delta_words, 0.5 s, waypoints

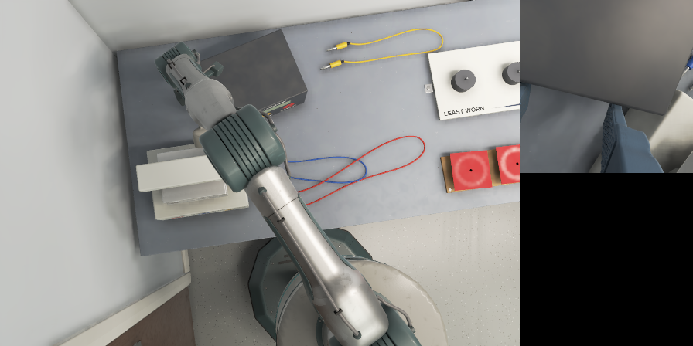R -144 1301 311, 14 98 -14, 39 -19 -90, 75. Base. Camera 2311, -1 99 11, 100 1 0

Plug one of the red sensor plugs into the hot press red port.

R right 50 down 4 away 15 tipaway 1 tipright 2 close 1 B500500500
